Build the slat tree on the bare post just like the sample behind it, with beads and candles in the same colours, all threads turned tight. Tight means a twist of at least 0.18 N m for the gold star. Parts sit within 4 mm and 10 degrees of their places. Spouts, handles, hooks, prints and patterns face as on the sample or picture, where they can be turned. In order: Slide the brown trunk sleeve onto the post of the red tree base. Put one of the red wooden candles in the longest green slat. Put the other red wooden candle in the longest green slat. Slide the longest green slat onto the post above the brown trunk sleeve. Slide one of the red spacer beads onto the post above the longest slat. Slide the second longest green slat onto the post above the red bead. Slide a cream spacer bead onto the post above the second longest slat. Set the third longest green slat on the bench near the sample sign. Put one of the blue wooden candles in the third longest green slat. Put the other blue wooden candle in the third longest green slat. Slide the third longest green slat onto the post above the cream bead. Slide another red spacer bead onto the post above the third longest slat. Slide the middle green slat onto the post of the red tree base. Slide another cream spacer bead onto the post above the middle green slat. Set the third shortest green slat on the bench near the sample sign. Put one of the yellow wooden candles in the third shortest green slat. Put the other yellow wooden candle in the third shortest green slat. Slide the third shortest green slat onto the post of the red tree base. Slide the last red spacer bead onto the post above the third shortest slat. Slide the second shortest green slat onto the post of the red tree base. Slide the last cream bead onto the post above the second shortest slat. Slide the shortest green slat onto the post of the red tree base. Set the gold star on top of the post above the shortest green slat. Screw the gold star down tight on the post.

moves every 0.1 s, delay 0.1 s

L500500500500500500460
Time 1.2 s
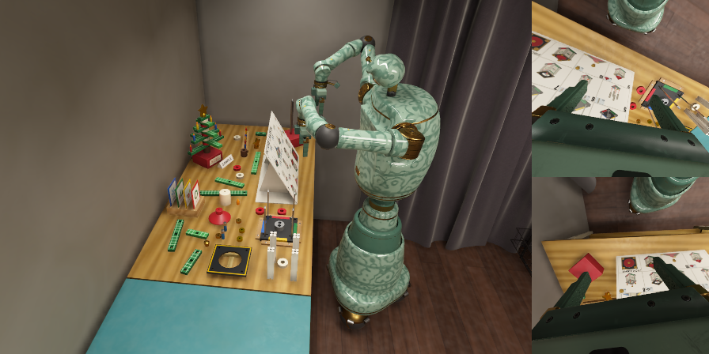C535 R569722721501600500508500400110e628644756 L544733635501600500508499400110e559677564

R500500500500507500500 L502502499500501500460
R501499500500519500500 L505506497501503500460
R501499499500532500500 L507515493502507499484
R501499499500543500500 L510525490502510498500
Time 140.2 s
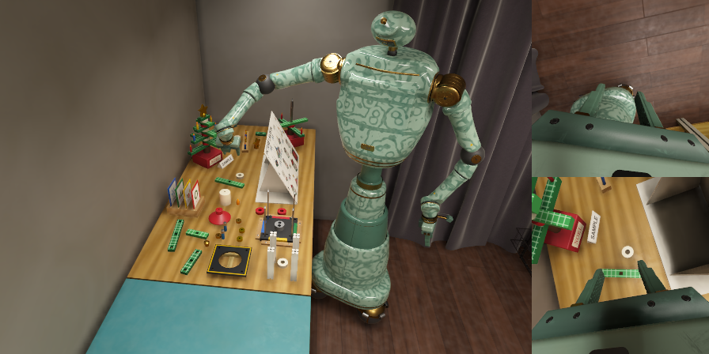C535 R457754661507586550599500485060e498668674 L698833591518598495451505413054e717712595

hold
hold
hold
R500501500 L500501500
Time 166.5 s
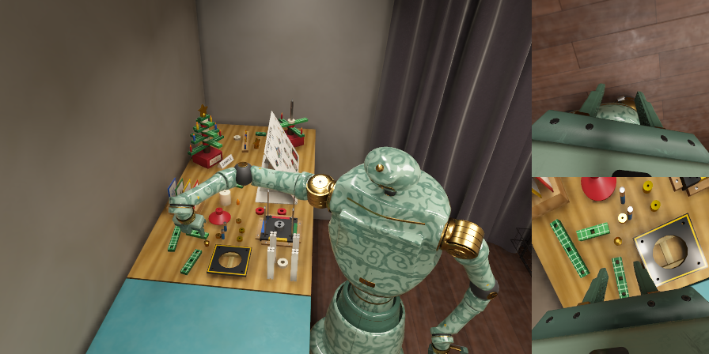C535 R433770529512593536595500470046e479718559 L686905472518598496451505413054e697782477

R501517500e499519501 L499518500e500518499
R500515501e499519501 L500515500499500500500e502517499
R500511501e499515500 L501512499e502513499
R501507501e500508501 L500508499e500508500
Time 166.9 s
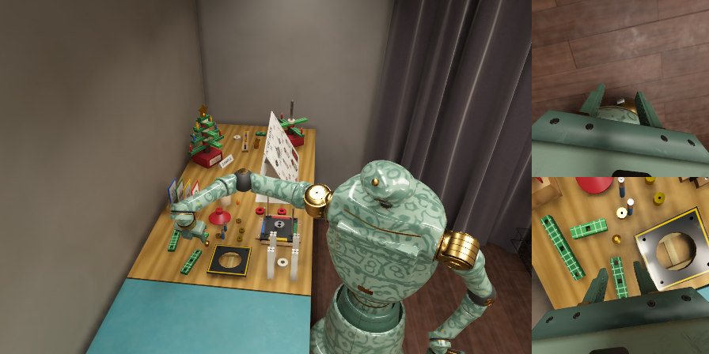C535 R433776529512593536595500470046e478725560 L685911471519598495451505413054e697789477

R501503500 L499504500
hold
L500501500
hold
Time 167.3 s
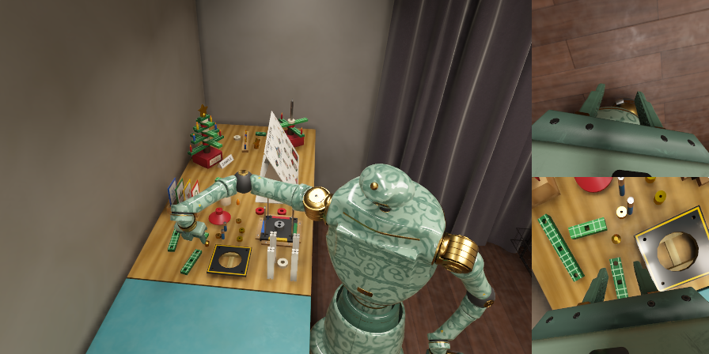C535 R433777529512593536595500470046e479726560 L685912471518598495451505413054e697789477

hold
R494498499499498500500
R486496498498497501500
R475494500497494501500
R465495505497491502500
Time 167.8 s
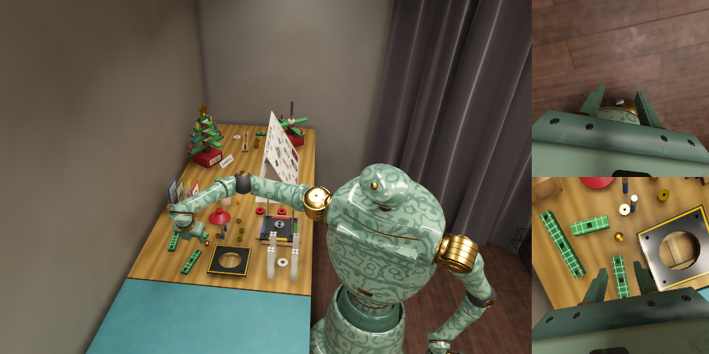C535 R429776528510593534596499473046e477727557 L685913471518598495451505413054e697790477

R458499514496489502500
R455504524495488502500
R459511530495488502500
R466519531496490502500
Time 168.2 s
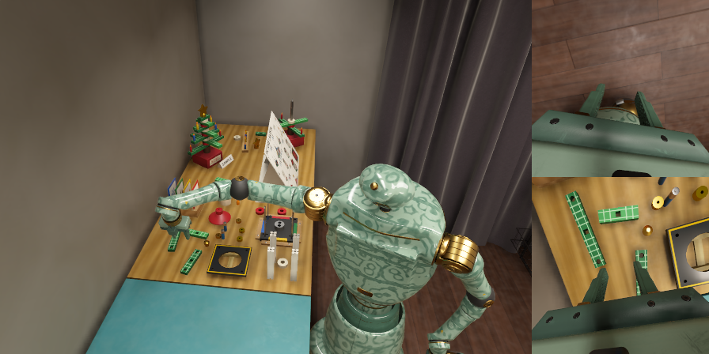C535 R412776535504596529599499489046e474729549 L685913471518598495451505413054e697790477

R476525525497493502500
R484527516
R491524509500498501500
R495517504
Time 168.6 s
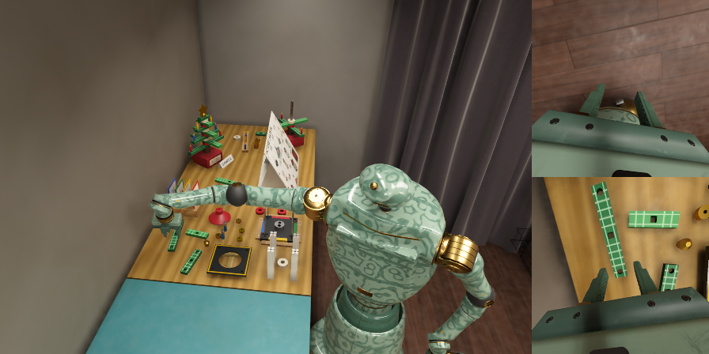C535 R403786544501597526600500497046e473732543 L685913471518598495451505413054e697790477

R498509502
hold
hold
hold
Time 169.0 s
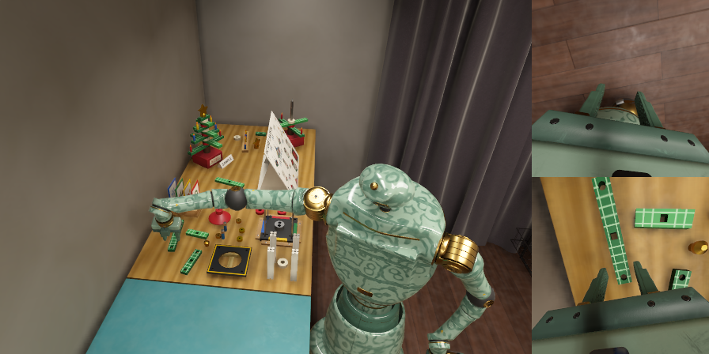C535 R402790545500597526600500498046e473733542 L685913471518598495451505413054e697790477

hold
R500504500
R501509501
R501514501500499500500
R500515501
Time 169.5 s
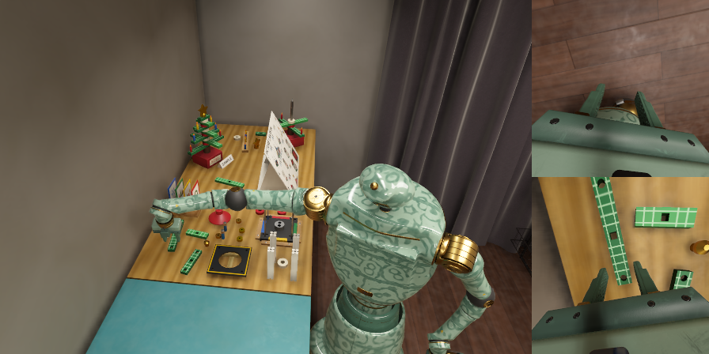C535 R402793545500596526600500498046e473735543 L685913471518598495451505413054e697790477

R500513500
R500509500
R500505500
hold
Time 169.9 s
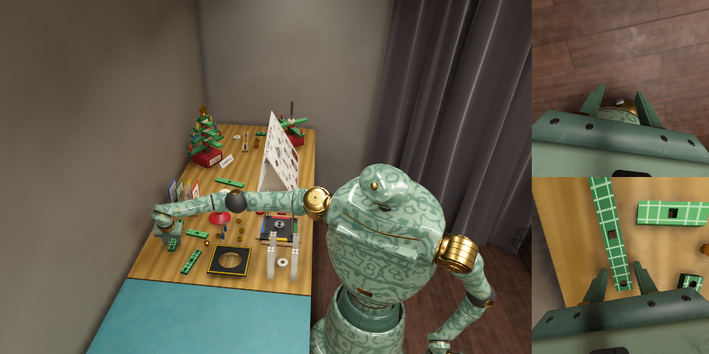C535 R402798545500597526600500499046e473736541 L685913471518598495451505413054e697790477

hold
R500499501500500500460
R500499501500500500460
R501500500500500500460
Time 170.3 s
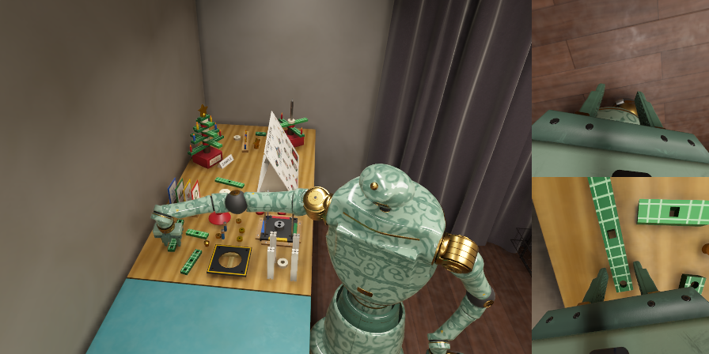C535 R402798545500597526600500499028e473736541 L685913471518598495451505413054e697790477

hold
hold
R500500500
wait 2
R500493500
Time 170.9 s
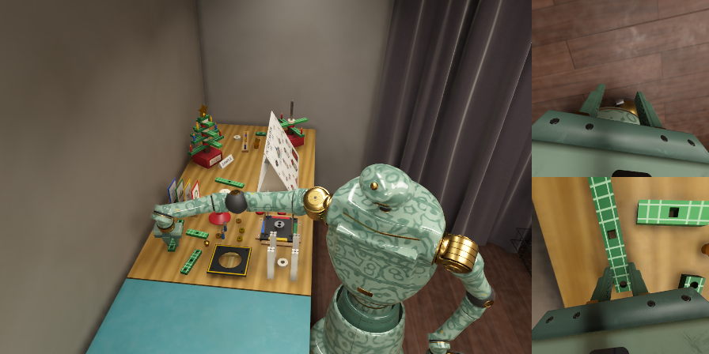C535 R402798545500597526600500499028e473736541 L685913471518598495451505413054e697790477

R500484500
R502473500
R505466500
R513467497
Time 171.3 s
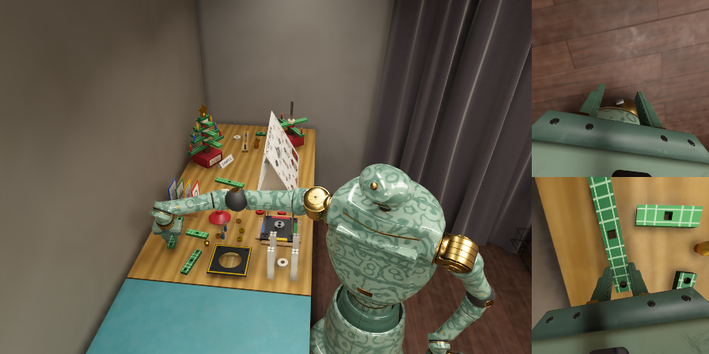C535 R402790545500597526600500499028e473732545 L685913471518598495451505413054e697790477

R522473494
R533483491499500500500
R540492489
R540500489500500499500
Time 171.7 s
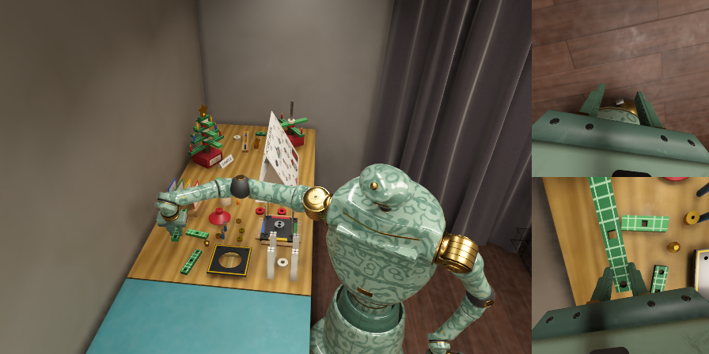C535 R413780542499597526600501499028e479725561 L685913471518598495451505413054e697790477

R533505490
R523507493
R515506496
R508503498
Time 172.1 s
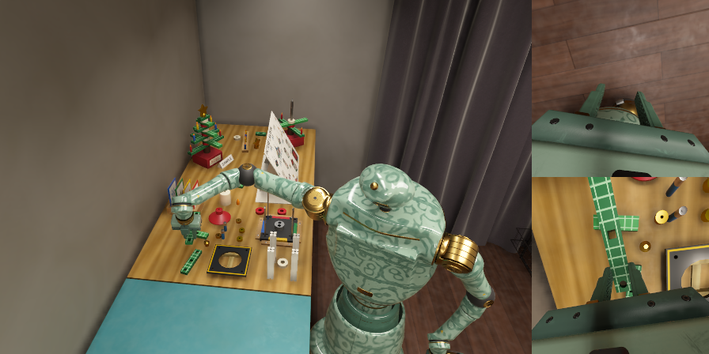C535 R425782539500597526600501499028e483721568 L685913471518598495451505413054e697790477

hold
hold
hold
R500498500 L500499500
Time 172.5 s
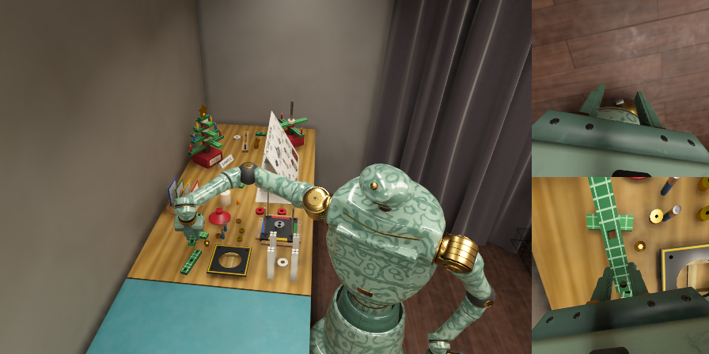C535 R426783538500597526600500499028e483721568 L685913471518598495451505413054e697790477

R500495500e500496501 L500495499e501496502
R501490501e501490501 L500490499e501491503
R501484501e501484501 L500486499e501486503
R500480501e501481501 L499482499499500501500e502483503
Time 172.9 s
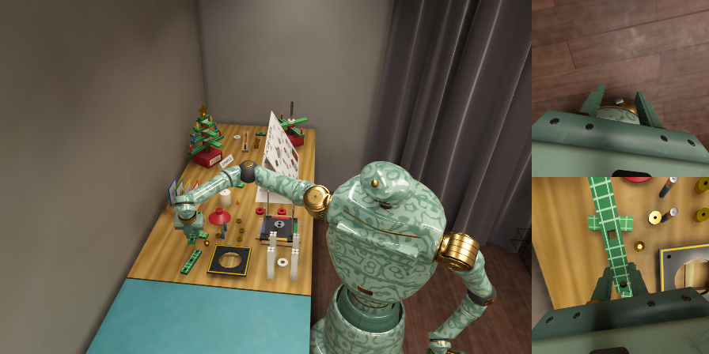C535 R426779538500597526600500499028e483717568 L685909471518598495451505413054e697786478

R500476500499500500500e501480501 L499477499e505479504
R500473500e501480502 L500473500e508476504
R501474500e501482501 L500474500e506477504
R501475500e500483501 L500476500e504478503
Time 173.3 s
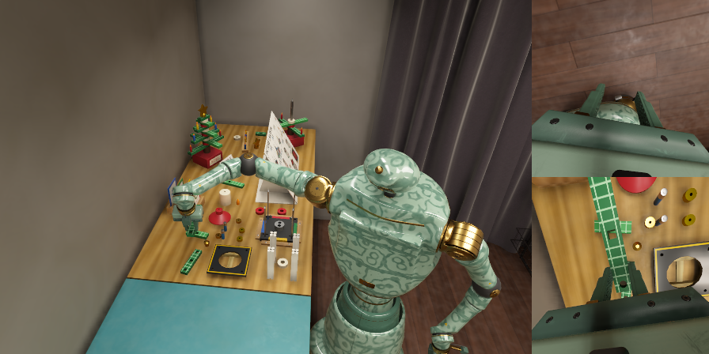C535 R427768539500597525600500499028e484709569 L685898471518598494451503413054e700776480

R500477500e500483500 L500478500e502480503
R500478500e500483500 L501478500e502480503
R500478500e500484500 L501478500e502480503
R500477500e501484500 L500478500e503479502
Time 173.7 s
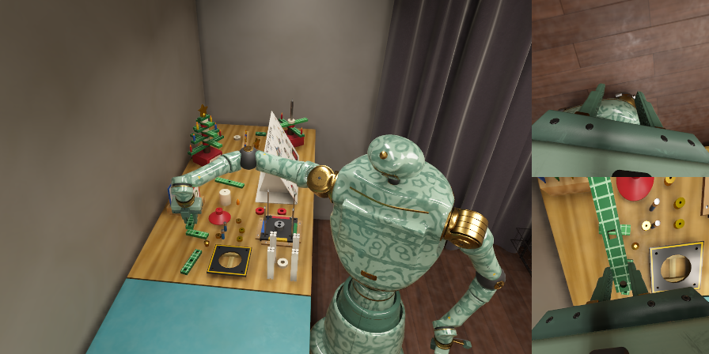C535 R426758538500597525600500499028e484701569 L685889470518598494451503413054e701767481

R501479500e501484500 L500479501e502480502
R501479500e501484500 L500479500e502480502
R500479500e500484500 L501479500e501480502
R500479500e500484499 L501479501e501480503
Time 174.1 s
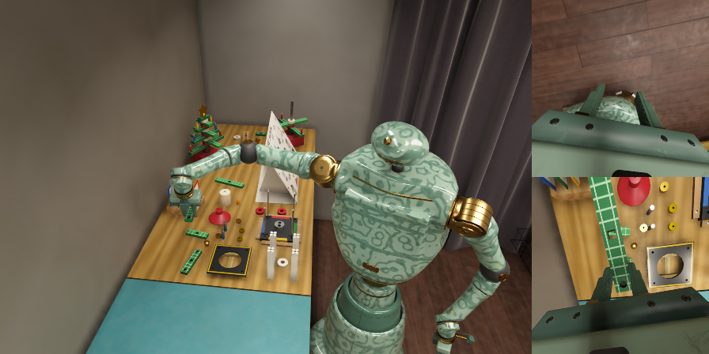C535 R426749538500597525600500499028e484695569 L685879470518598494451503413054e702759482

R500478500e500484499 L500478501e502480503
R500479500e500484499 L500479500e501481502
R501479500e500484499 L501478500e502480501
R500479500e501483499 L500478501e501480502
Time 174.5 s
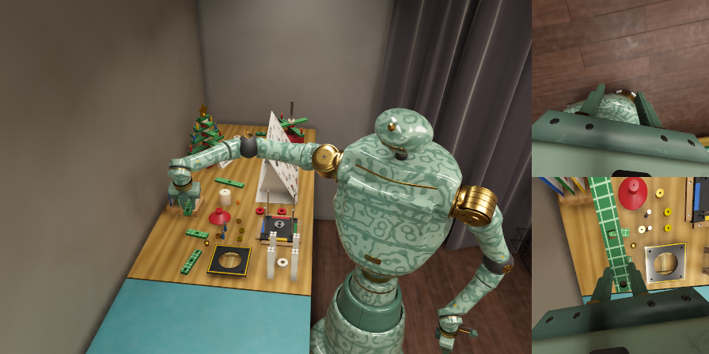C535 R426740538500597525600500499028e484688568 L685870471518598494451504413054e703750483

R500478500e500483498 L500478501e501479502
R500477500e500482498 L500478500e501479502
R501478500501500500500e500481498 L501478500e501479501
R501478500e500481498 L501479500e500480501
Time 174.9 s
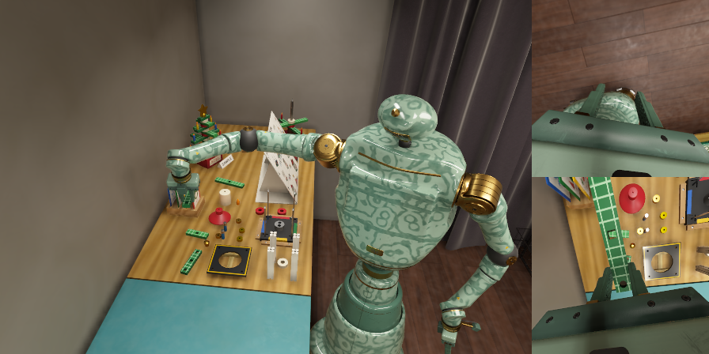C535 R426731538500597525600500499028e484680568 L685861471518598494451504413054e704741484

R500480500e500482498 L500480501501500499500e499480501
R500483500e500482498 L500482501e497482501
R500488499e500485498 L500487500e496485501
R500492500e500491499 L500492500e498491500
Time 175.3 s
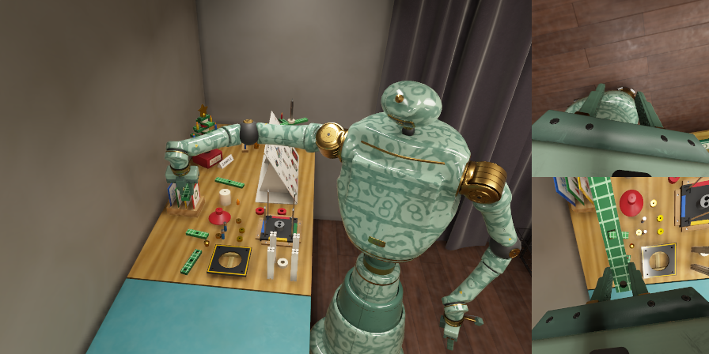C535 R426724538500597526600500499028e485673567 L685854471518598495451505413054e702733484

hold
hold
hold
hold
hold
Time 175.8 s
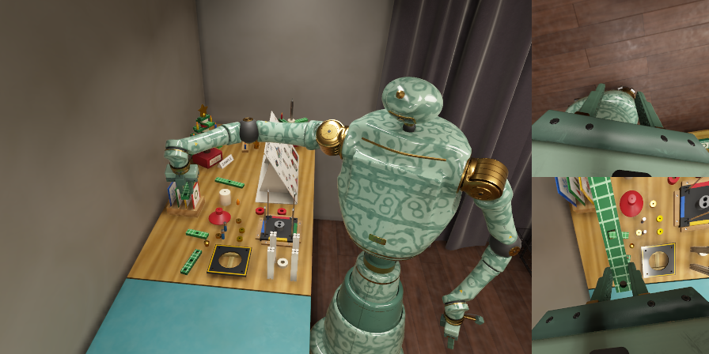C535 R426723538500597526600500499028e485672567 L685853471519598495451505413054e702733484

B498499500
B494497500
B490495500
B487494500
B484493500
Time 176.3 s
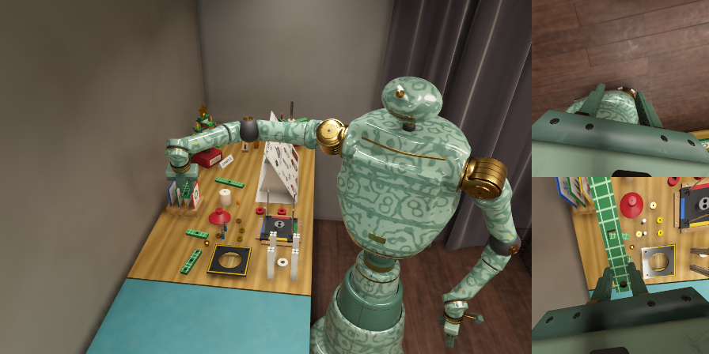C535 R427723540500597526600500499028e485672570 L685853473519598495451505413054e703733486

B480491500
B477489500
B474487500
B471486500
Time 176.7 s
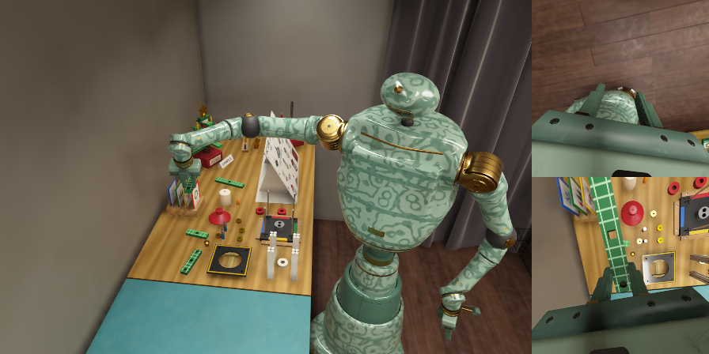C535 R428723551500597526600500499028e486672582 L686853484518598495451505413054e704733498

B468485500
B465483500
B462482500
B460481500
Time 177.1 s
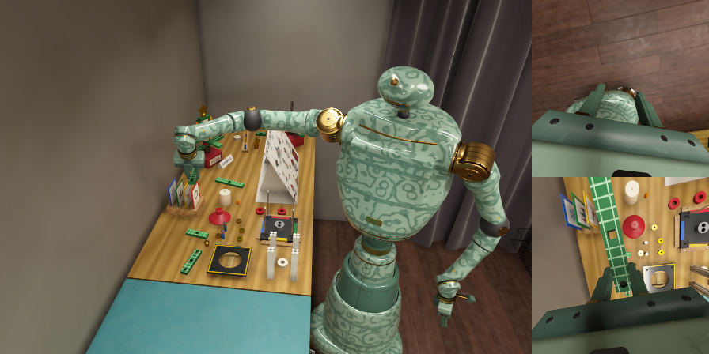C535 R429723564500597526600500499028e487672593 L688853497518598495451505413054e705733510

B459480500
B457479500
B455479500
B453478500
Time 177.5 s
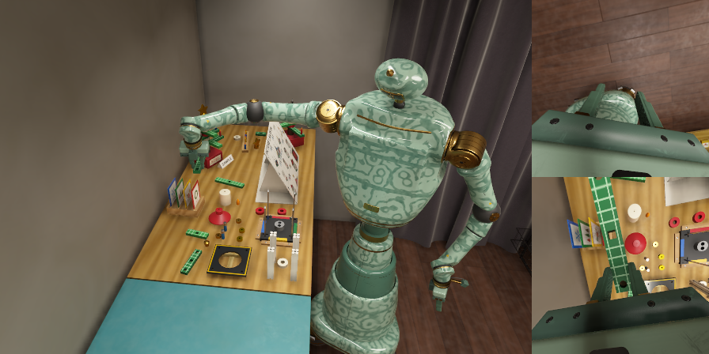C535 R431723584500597526600500499028e489672613 L689853517519598495451505413054e707733529

B452478500
B451477500
B451477500
B451476500
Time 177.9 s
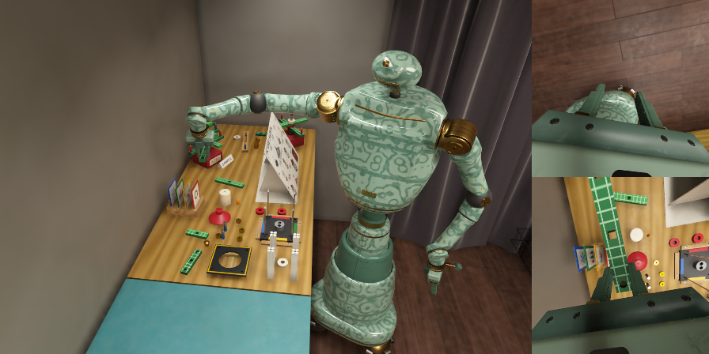C535 R433723609500597526600500499028e492672641 L692853542518598495451505413054e710733558

B450476500
B450476500
B451477500
B452478500
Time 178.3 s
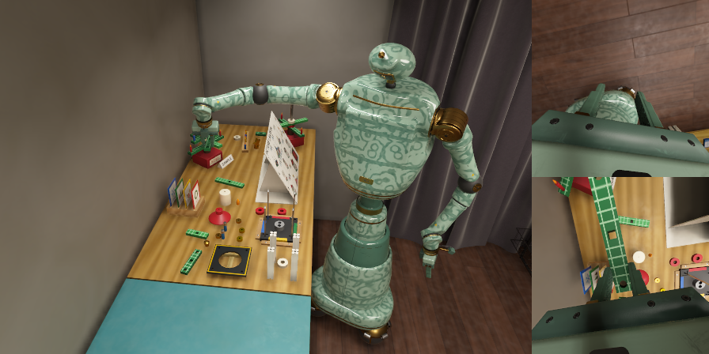C535 R435723633500597525600500499028e494672664 L694853565519598495451505413054e712732581

B453478500
B454478500
B456478500
B457480500
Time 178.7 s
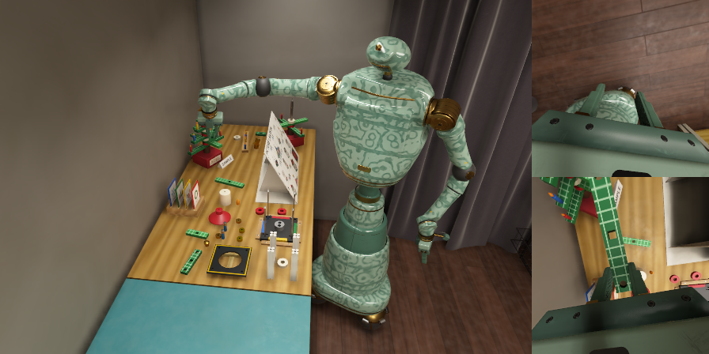C535 R437723652500597526600500499028e496672681 L696853585518598495451505413054e713733597

B459481500
B461482500
B464482500
B466484500
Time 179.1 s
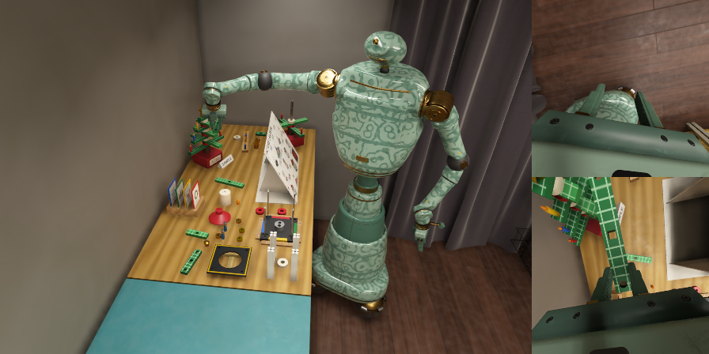C535 R439723673500597525600500499028e498672704 L698853606518598495451505413054e716732621

B469485500
B472487500
B475488500
B479490500
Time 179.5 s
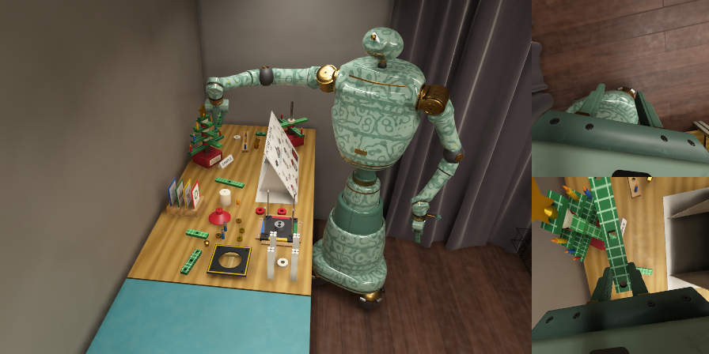C535 R441723686500597525600500499028e499672715 L699853619518598495451505413054e717732632

B482491500
B485493500
B488495500
B492496500
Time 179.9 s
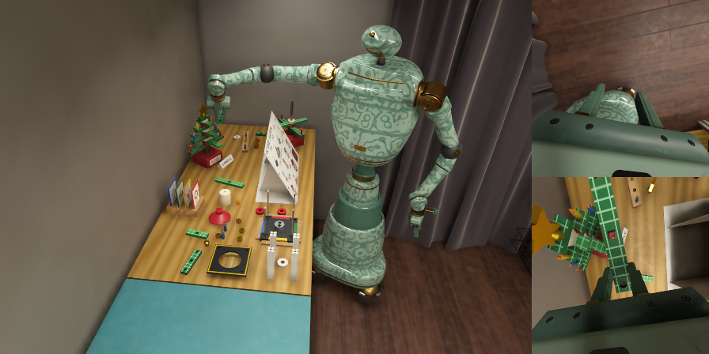C535 R441723696500597525600500499028e500672725 L700853628519598495451505413054e718732642

hold
hold
hold
hold
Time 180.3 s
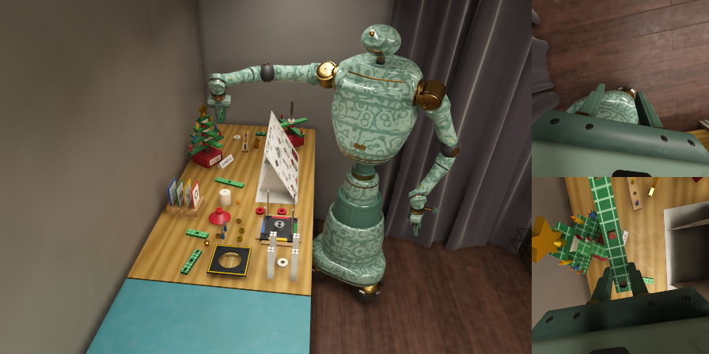C535 R441723697500597525600500499028e500672726 L700853630519598495451505413054e718733643

hold
hold
hold
hold
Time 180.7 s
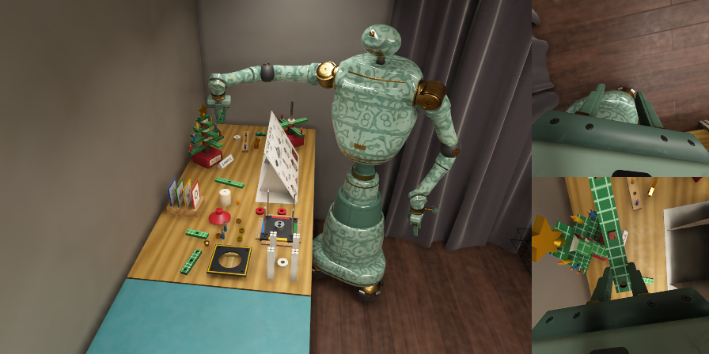C535 R441723697500597525600500499028e500672726 L700853630519598495451505413054e718732643

hold
R507504499
R515511497
R524521495
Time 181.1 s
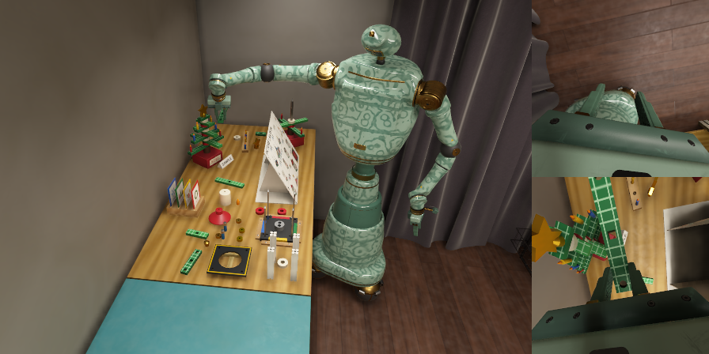C535 R443724697500597526600501499028e501671728 L700853630519598495451505413054e718732643

R529532493
R528542494500501499500
R525548495
R520551496
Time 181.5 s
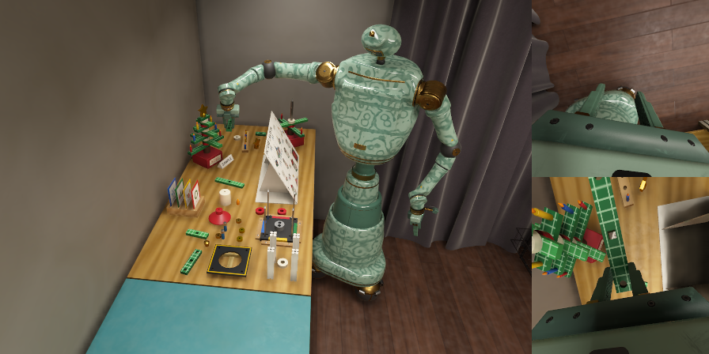C535 R455739694500597526600500499028e502671732 L700853630518598495451505413054e718733643

R516553497
R512554498
R509554498
R506555499500501500500
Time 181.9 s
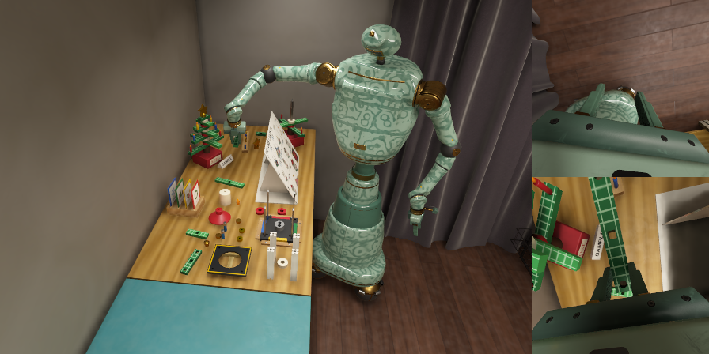C535 R461762693501597525600500498028e502680729 L700853630518598495451505413054e718732643

R504553499
R503547500
R502539500
R501528500
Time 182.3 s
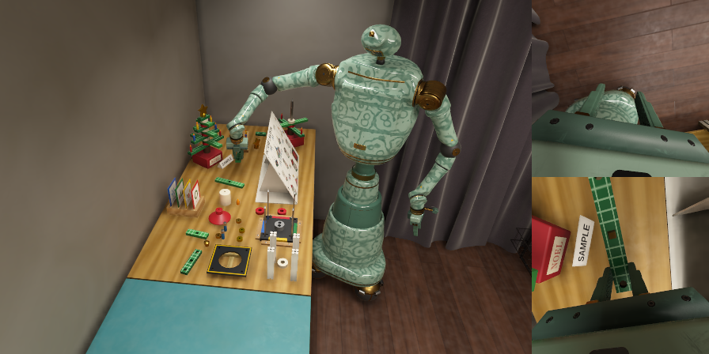C535 R463782693501597525600499497028e503690725 L700853630519598495451505413054e718733643

R500519500
R500509500
hold
hold
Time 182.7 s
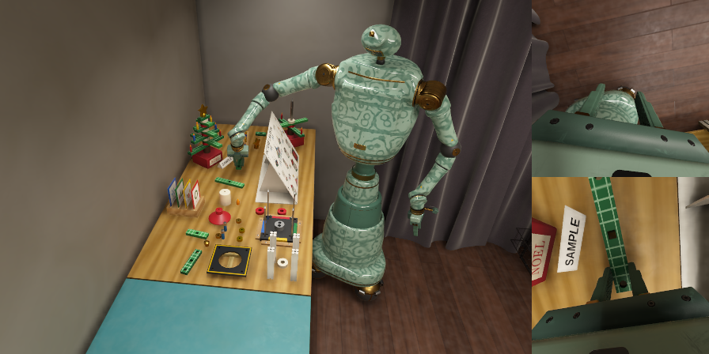C535 R463791693501597525600500498028e505697721 L700853630519598495451505413054e718732643

hold
hold
R500495500502500500500
R500492501
R500497501502500500500
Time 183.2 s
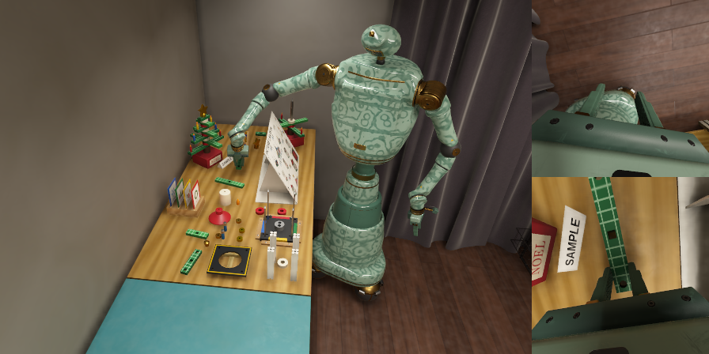C535 R463790693501596527600500498028e504696721 L700853630519598495451505413054e718733643

R500504501502500500500
R500505500502500500500
hold
hold
